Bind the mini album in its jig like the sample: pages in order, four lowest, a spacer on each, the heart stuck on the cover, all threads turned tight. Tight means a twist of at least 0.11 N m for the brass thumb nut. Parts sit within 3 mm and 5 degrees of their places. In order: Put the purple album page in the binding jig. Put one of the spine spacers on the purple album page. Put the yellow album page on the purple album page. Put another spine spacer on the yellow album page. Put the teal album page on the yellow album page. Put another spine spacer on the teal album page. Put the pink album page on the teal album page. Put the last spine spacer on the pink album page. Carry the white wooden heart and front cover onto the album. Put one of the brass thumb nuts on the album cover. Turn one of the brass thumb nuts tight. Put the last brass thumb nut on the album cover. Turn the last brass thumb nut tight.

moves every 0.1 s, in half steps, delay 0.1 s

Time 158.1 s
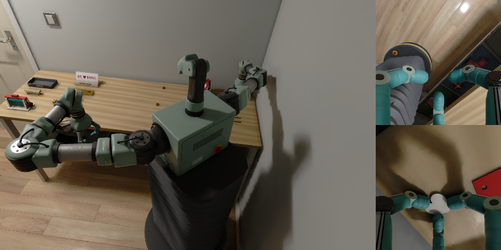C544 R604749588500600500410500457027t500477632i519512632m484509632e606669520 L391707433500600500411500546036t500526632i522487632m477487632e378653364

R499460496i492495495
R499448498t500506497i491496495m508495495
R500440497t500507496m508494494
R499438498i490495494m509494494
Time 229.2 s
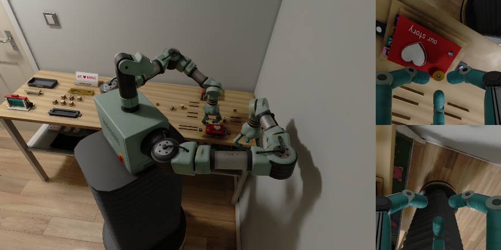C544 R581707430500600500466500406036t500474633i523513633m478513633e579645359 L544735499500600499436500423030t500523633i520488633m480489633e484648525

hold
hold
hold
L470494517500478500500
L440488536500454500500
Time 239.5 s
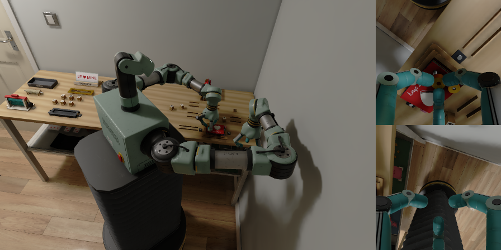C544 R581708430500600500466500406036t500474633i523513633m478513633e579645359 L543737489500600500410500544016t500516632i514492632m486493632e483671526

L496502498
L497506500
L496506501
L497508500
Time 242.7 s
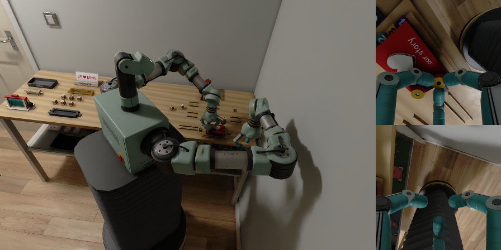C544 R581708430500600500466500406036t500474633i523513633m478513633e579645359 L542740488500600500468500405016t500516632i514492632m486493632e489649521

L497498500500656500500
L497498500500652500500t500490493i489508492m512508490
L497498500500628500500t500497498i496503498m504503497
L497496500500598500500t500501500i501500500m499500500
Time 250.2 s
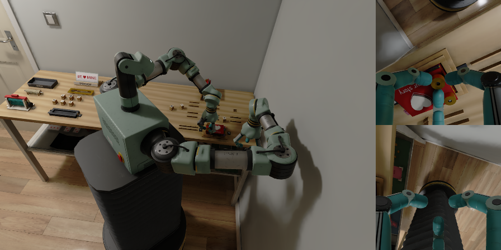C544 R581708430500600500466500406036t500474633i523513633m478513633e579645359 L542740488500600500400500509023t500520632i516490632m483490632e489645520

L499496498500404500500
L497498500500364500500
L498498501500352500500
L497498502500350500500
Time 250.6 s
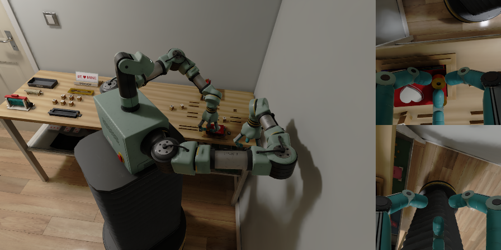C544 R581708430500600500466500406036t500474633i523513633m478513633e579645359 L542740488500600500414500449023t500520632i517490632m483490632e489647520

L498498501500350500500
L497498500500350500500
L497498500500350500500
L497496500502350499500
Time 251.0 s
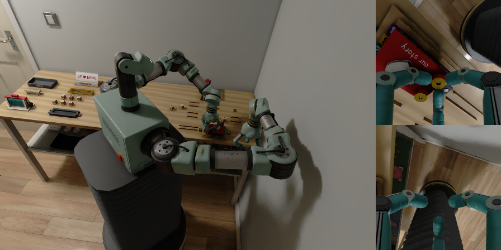C544 R581708430500600500466500406036t500474633i523513633m478513633e579645359 L542740488500600500471500404024t500520632i517490632m483490632e489648521

L497498500502348499500
L497498500502350499500
L497498500499348498500
L496498501499350498500
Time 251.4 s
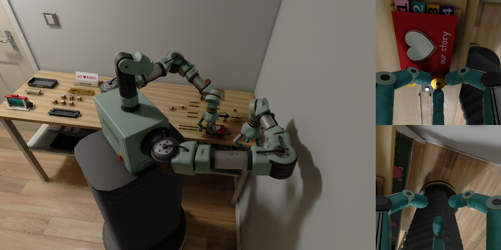C544 R581708430500600500466500406036t500474633i523513633m478513633e579645359 L543740488500600501553501415024t500520632i517490632m483490632e488651522

L496498501499348498500
L496498501500350500500
L497496500500350500500
L497498500500350500500
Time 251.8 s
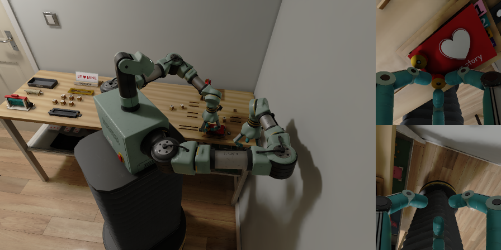C544 R581708430500600500466500406036t500474633i523513633m478513633e579645359 L542740488500600500599500485024t500520632i517490632m483490632e487654524

L497498500500350500500
L497498500500348500500
L497498500500348500500
L497496500500348500500
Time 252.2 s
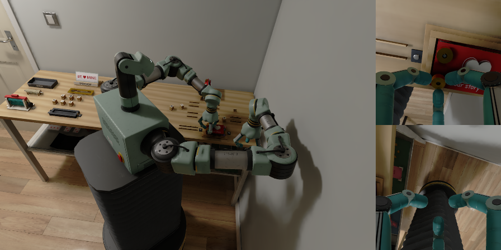C544 R581708430500600500466500406036t500474633i523513633m478513633e579645359 L542740488500600500576500565024t500520632i517490632m483490632e486659525

L497498500500350500500
L497498500500350500500
L497498500500350500500
L498496501500350500500
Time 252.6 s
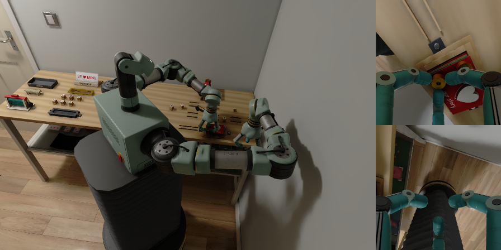C544 R581708430500600500466500406036t500474633i523513633m478513633e579645359 L542740488500600500501500600024t500520632i517490632m483490632e485664525

L497498500500350500500t500496500i497502500m503502500
L498498501500350500500t500495500i496502500m504502500
L497498500500364500500i496502500m504502500
L498498501500446500500t500502500i500500501m504502500
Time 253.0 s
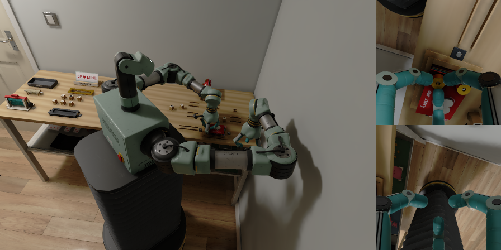C544 R581708430500600500466500406036t500474633i523513633m478513633e579645359 L543740488500600500419500559017t500516632i515491633m486491633e483671526

L496498501500540500500t500499499i496502498m503503498
L496500501500618500500t500497498i495503497m503503497
L496498501500648500500m504502497
L497498500500656500500
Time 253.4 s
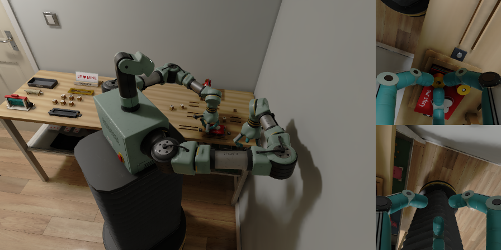C544 R581708430500600500466500406036t500474633i523513633m478513633e579645359 L542740488500600500438500578016t500517632i514491632m487493632e484670526

L497498500500656500500
L497498500500658500500
L497498500499658498500
L498498501499658498500
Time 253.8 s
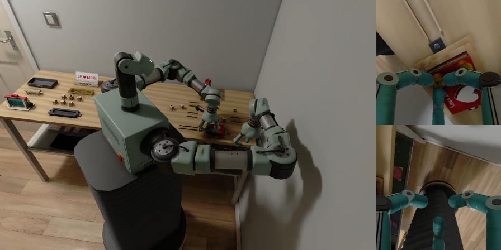C544 R581708430500600500466500406036t500474633i523513633m478513633e579645359 L542740488500600500522500598016t500516632i514491632m487492632e485664525

L498498501500656500500
L497498500500656500500
L497498500500656500500
L497498500500658500500
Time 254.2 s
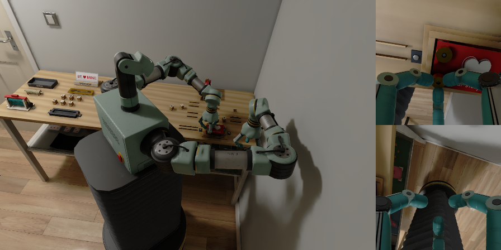C544 R581708430500600500466500406036t500474633i523513633m478513633e579645359 L542740488500600500590500545016t500516632i514491633m487492632e486658524

L497500500500658500500
L497498500500658500500
L497498500500656500500
L497500500500656500500
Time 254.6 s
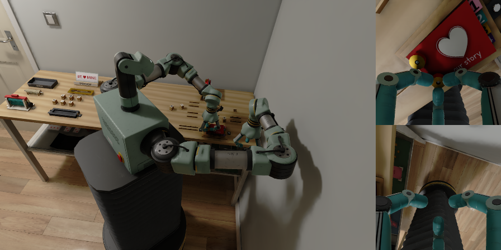C544 R581708430500600500466500406036t500474633i523513633m478513633e579645359 L542740488500600500591500458016t500516632i514491632m487492632e487654523

L497500500500656500500
L498500501500658500500
L497500500498658501500
L497500500498658501500
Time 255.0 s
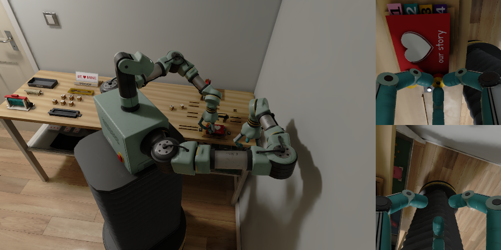C544 R581708430500600500466500406036t500474633i523513633m478513633e579645359 L542740488500600501513501401016t500516632i514491632m487492632e488650522

L497500500498658501500
L497500500500658500500
L497500500500656500500
L497500500500656500500t500496498i496505497m506502497
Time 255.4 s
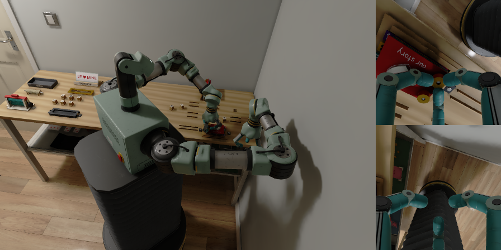C544 R581708430500600500466500406036t500474633i523513633m478513633e580645359 L543740488500600500440500420016t500516632i514491632m487492632e489648521

L497500500500652500500t500497499i497504498m504501498
L497500500500630500500t500499499i499501499m502501499
L496500498500600500500t500501500i500499500m499500500
L496500498500560500500t500502500i502499500m498499500
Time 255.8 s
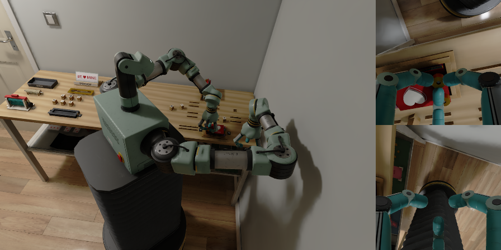C544 R581708430500600500466500406036t500474633i523513633m478513633e580645359 L543740488500600500401500490016t500516632i514491632m487492632e490646520

Lt500503500i503499500m497498500
L496498501
Lt500501500
Lm499499500
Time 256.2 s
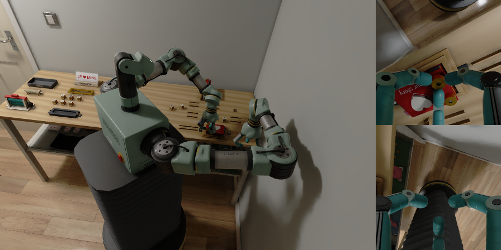C544 R581708430500600500466500406036t500474633i523513633m478513633e579645359 L542740488500600500400500509022t500519632i516490632m484491632e490646519

hold
L497496500500474500500
L497496500500430500500
L497496500500384500500
L497498500500360500500t500501501
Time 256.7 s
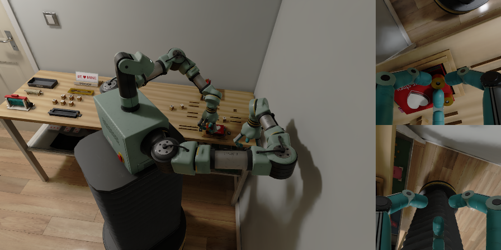C544 R581708430500600500466500406036t500474633i523513633m478513633e579645359 L542740488500600500402500479023t500519632i517490632m483490632e490646520

L498498501500352500500
L498498501500350500500
L497498500499348498500i501500500
L496498501500348500500
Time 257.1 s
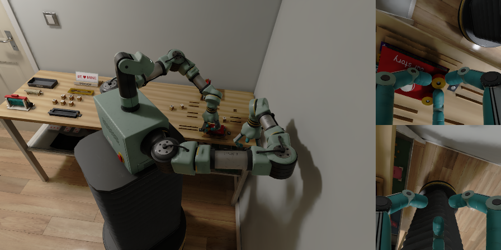C544 R581708430500600500466500406036t500474633i523513633m478513633e579645359 L543740488500600500442500419023t500520633i517490632m483490632e489648520

L496498501502350499500
L497498500500350500500
L497498500500350500500
L497498500500348500500
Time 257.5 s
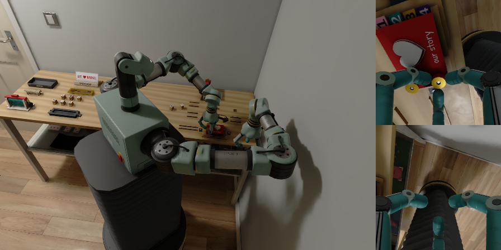C544 R581708430500600500466500406036t500474633i523513633m478513633e579645359 L542740488500600500524500403024t500520633i517490632m483490632e488650522

L497496500500348500500
L497498500502348499500
L497498500502350499500
L497498500500350500500
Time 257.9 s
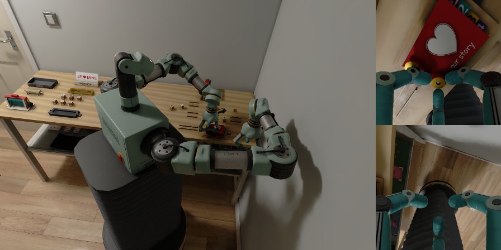C544 R581708430500600500466500406036t500474633i523513633m478513633e579645359 L542740488500600500589500455024t500520633i517490632m483490632e487653523

L497496500500350500500
L496498501500350500500
L497498502500350500500
L496498501500350500500e498520504
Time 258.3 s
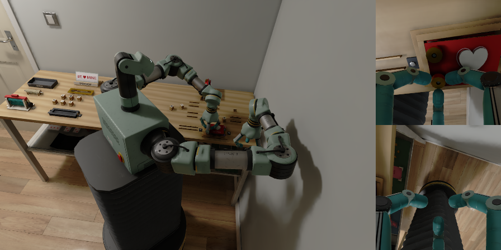C544 R581708430500600500466500406036t500474633i523513633m478513633e579645359 L542740488500600500593500537024t500520633i517490632m483490632e487657524

L497498500500348500500
L497496500502348499500
L497496500502348499500
L497496500500350500500
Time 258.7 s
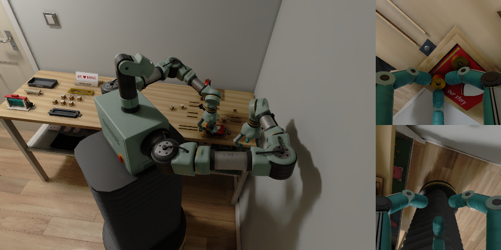C544 R581708430499600500466500406036t500474633i523513633m478513633e579645359 L543740488500600500522500598024t500520633i517490632m483490632e485661525

L497500500500350500500
L498498501500350500500
L497498500500350500500t500495500i496503501m504502501
L497496500500350500500
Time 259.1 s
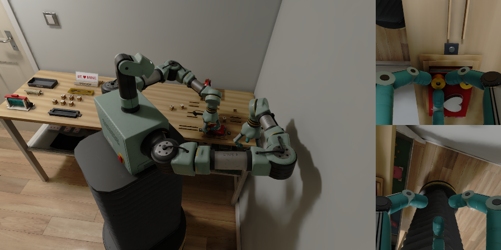C544 R581707430500600500466500406036t500474633i523513633m478513633e579645359 L543740488500600500450500586024t500520633i517490632m483490632e485665525

L497498500500402500500t500495500i496503500m504502500
L497498500500494500500t500498500i499500500m500501500
L496500501500584500500t500497497i495503496m505504496
L497498500499636498500
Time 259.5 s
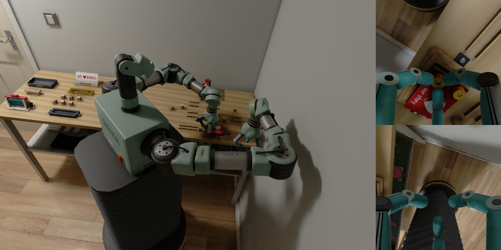C544 R581708430500600500466500406036t500474633i523513633m478513633e579645359 L542740488499600500418500557017t500516633i514491633m486491633e484670526

L498498501499654498500t500497498i495504497
L497498500500656500500m506503497
L497498500500658500500
L497498500500658500500
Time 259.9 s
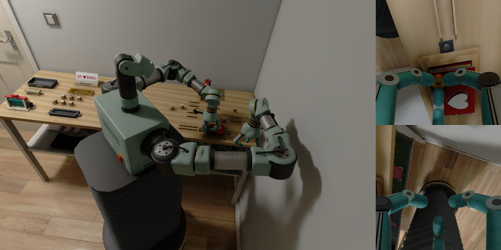C544 R581708430500600500466500406036t500474633i523513633m478513633e579645359 L542740488500600500488500599016t500516632i514492632m486492633e485664525

L497498500500658500500
L497498500500656500500
L497498500500656500500
L497498500500656500500
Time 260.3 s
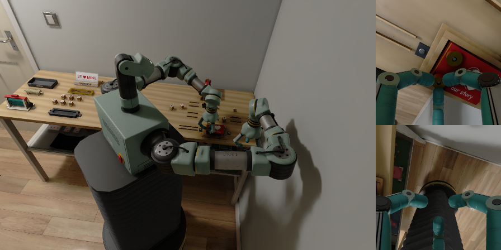C544 R581708430500600500466500406036t500474633i523513633m478513633e579645359 L542740488500600500578500563016t500516632i514492633m486492633e486658524

L497498500499658498500
L497498500499658498500
L497498500500658500500
L497498500500656500500
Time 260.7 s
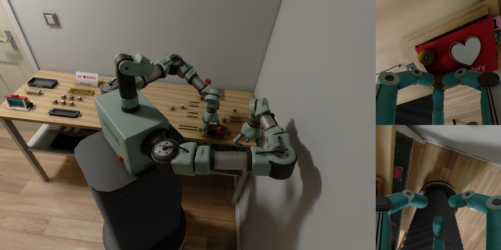C544 R581708430500600500466500406036t500474633i523513633m478513633e579645359 L542740488500600500600500490016t500516633i514492633m486492633e487655524

L497498500500656500500
L497498500500656500500
L496498501500658500500
L496498501500658500500
